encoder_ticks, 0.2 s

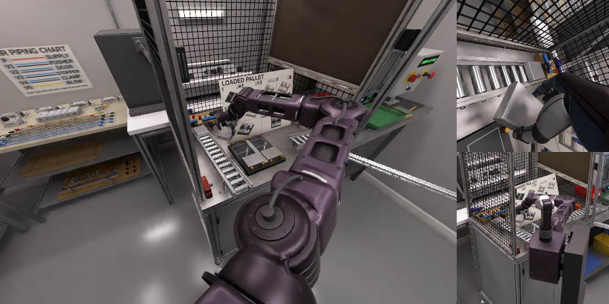R joints 68 105 -73 99 82 -49 -1, 371 -554 119, -4 -22 -97, 100 -6 -3, 36, tips 14 8 105, 14 75 105, 5 38 52, -8 35 47, -18 35 43. Torso joints 686. Base. Head -60 43. Camera 91 -76 512, 36 -63 -68, -87 -50 0
2818,3239,1213,3176,2982,1494,2040,36,14,8,105,14,75,105,5,38,52,-8,35,47,-18,35,43,686,0,0,2048,1363,2537

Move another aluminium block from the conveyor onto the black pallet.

2804,3255,1216,3210,2892,1476,2199,21,17,41,96,16,40,98,5,38,52,-9,35,48,-18,35,43,686,0,0,2048,1364,2537
